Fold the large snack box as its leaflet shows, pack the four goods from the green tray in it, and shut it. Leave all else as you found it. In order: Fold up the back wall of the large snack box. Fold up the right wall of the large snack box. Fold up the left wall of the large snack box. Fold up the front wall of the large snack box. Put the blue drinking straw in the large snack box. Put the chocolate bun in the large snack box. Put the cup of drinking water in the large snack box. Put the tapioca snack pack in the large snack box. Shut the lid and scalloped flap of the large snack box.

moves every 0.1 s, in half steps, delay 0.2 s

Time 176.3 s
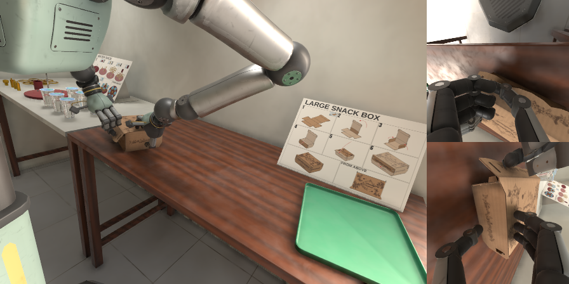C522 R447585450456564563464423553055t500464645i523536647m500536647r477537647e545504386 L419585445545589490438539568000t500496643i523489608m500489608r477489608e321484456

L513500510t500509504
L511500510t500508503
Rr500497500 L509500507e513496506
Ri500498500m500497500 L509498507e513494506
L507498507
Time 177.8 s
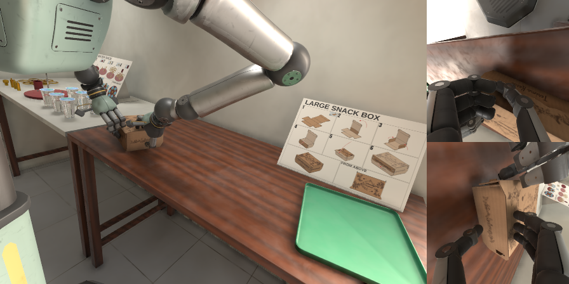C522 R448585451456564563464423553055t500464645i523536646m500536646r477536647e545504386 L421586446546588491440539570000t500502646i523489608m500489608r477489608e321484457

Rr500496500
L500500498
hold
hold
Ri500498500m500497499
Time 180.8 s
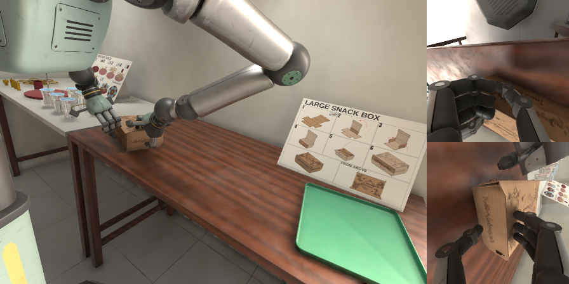C522 R447585451456564563464423553054t500464645i523535647m500536646r477536647e545504386 L419586445546588491440539570000t500500645i523489608m500489608r477489608e320484456

hold
Rr500495500
hold
hold
Ri500499501m500498501
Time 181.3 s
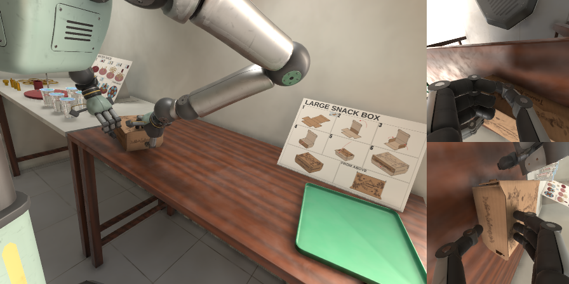C522 R447585451456564563464423553054t500464645i523535647m500536646r477536647e545504386 L419586445546588491440539570000t500500645i523489608m500489608r477489608e320484456

hold
hold
Ri500499500
hold
Rm500498499
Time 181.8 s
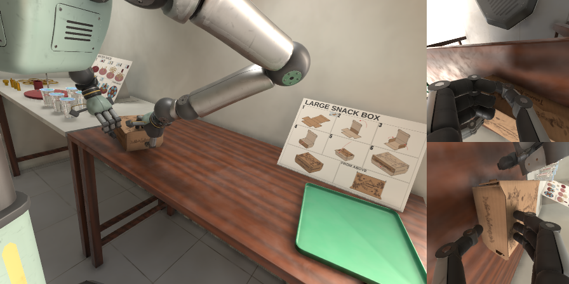C522 R447585450456564563464423553054t500464645i523536647m500536647r477536647e546504386 L419586445546588491440539570000t500500645i523489608m500489608r477489608e320484456

Ri500499499
hold
hold
R499480496t500497501i500502500m500501500r500498500 L476494523500502500500
R503456492t500493500i500506500m500505500r500502499 L454488547498502502500
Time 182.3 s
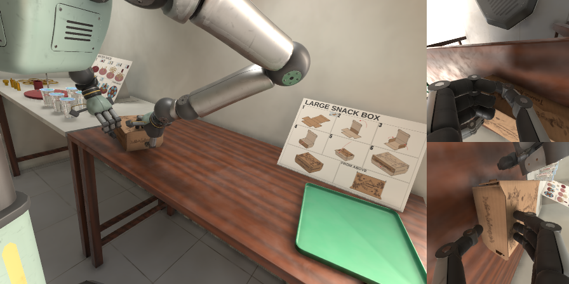C522 R447585450456564563464423553054t500464645i523536647m500536647r477536647e545504386 L419586445546588491440539570000t500500645i523489608m500489608r477489608e320484456

R519438481500498498500t500490500i500510500m500509500r500509500 L443476568
R536434463t500488500i500512500m500512500r500514500e537446445 L441466580498502500500e464460486
R546430453t500487500i500512500m500513500r500515500e540440427 L445460582
R548430451t500487500i500512500m500513500r500514500e536442413 L446458583
R542442452t500487500i500512500m500513500r500513500e526454411 L446456583
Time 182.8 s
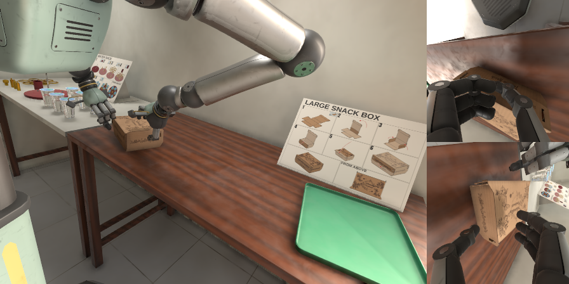C522 R453572445456565562462424553073t500454645i523545647m500544647r477543647e553493374 L406580461546588489441540571000t500500645i523489608m500489608r477489608e310476451

R535460457500500502500t500486500i500512500m500512500r500513500e516462422 L446456583502498500500
R520478473t500488500i500512500m500512500r500513500e507476455 L444454584
Rt500488500i500511500m500511500r500511500e502492488 L447454579
Rt500490500m500511500r500508500 L455452568
Rt500490500i500509500m500507500r500509500 L466454549502498500500
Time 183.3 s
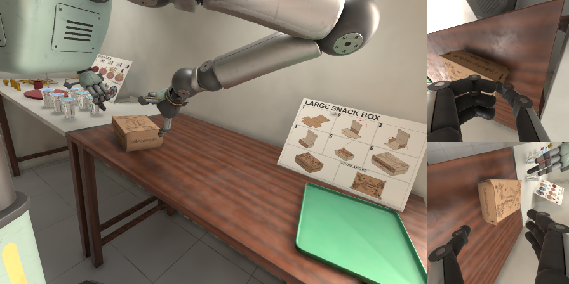C522 R462561435456564563463423553109t500436645i523563647m500563647r477563647e557484358 L392568484546588490441539571000t500500645i523489608m500489608r477489608e306468449

Rt500494500m500506500 L482468524
Rt500495500 L493488505
Ri500501500r500501500 L498498498
hold
hold
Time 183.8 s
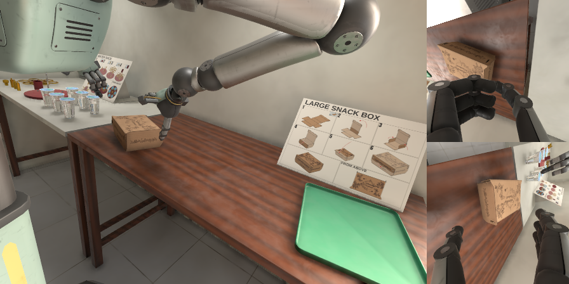C522 R461561435455564562463423553126t500425645i523574647m500574647r477574647e557484358 L385561493546588491440539570000t500500645i523489608m500489608r477489608e305465448

hold
L502500498
hold
hold
hold
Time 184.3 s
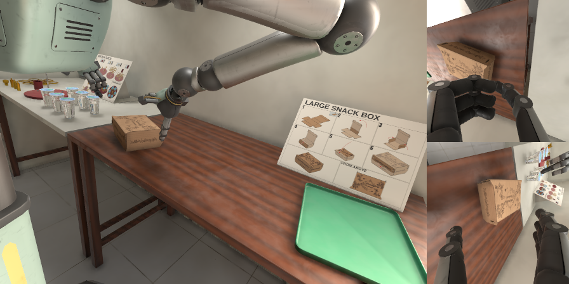C522 R461561435456564562463423553126t500424645i523574647m500575647r477574647e557484358 L386561493546588491440538570000t500500645i523489608m500489608r477489608e305465448

hold
hold
hold
Lt500504502i500499504m500499504r500499504
Lt500522507i500491521m500491521r500490521
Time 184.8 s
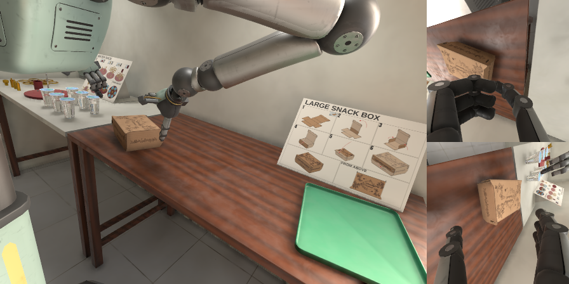C522 R461561435456564562463423553126t500424645i523574647m500575647r477574647e557484358 L386561493546588491440538570000t500500645i523489608m500489608r477489608e305465448

Lt500544508i500467537m500467537r500466537
Lt500563501i500450534m500450534r500449534
Lt500555496i500446518m500447518r500446518
Lt500539493
Lt500524493
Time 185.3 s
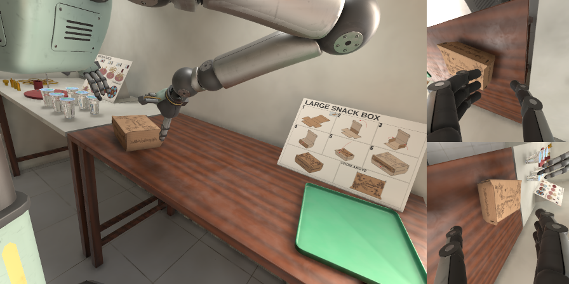C522 R461561435456564562463423553126t500424645i523574647m500575647r477574647e557484358 L386561493546588491440538570090t500552652i523444648m500444648r477444648e305465448

Lt500512495m500494499r500494499
Lt500508497
Lt500504498i500499500
Lt500502499
hold
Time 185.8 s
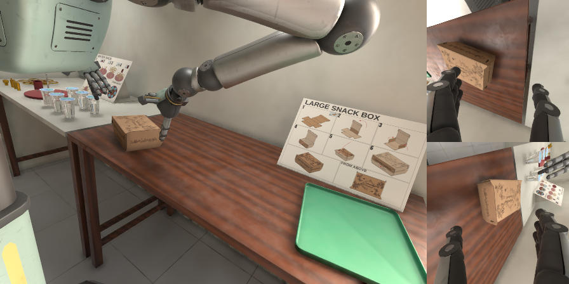C522 R461561435456564562463423553126t500424645i523574647m500575647r477574647e557484358 L386561493546588491440538570126t500575645i523426647m500426647r477426647e305465448

hold
hold
hold
hold
hold
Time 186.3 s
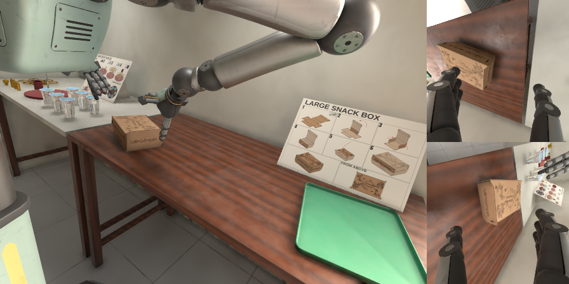C522 R461561435456564562463423553126t500424645i523574647m500575647r477574647e557484358 L386561493546588491440538570126t500576645i523426647m500426647r477426647e305465448

hold
hold
hold
hold
hold
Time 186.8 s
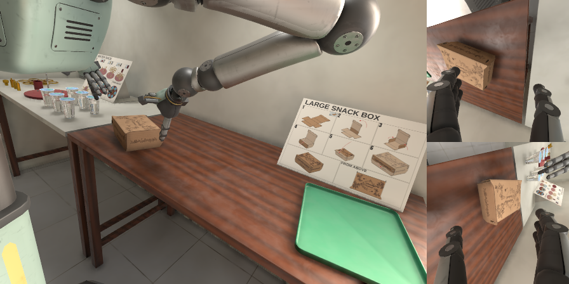C522 R461561435456564562463423553126t500424645i523574647m500575647r477574647e557484358 L386561493546588491440538570126t500576645i523426647m500426647r477426647e305465448

hold
hold
hold
hold
hold
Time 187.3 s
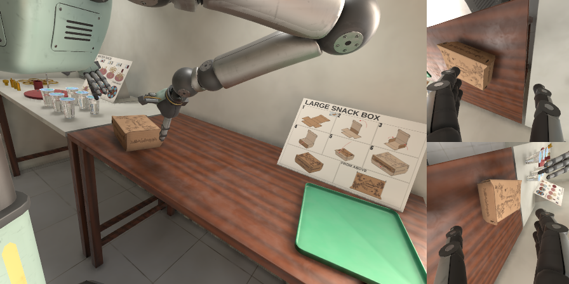C522 R461561435456564562463423553126t500424645i523574647m500575647r477574647e557484358 L386561493546588491440538570126t500576645i523426647m500426647r477426647e305465448

hold
hold
hold
hold
hold
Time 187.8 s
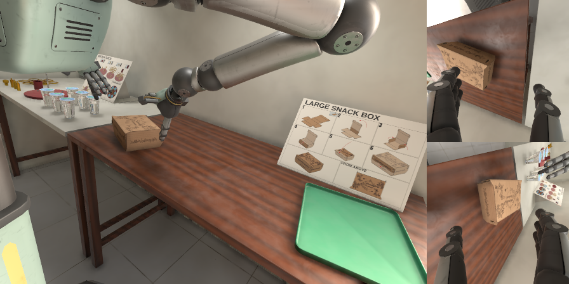C522 R461561435456564562463423553126t500424645i523574647m500575647r477574647e557484358 L386561493546588491440538570126t500576645i523426647m500426647r477426647e305465448

done
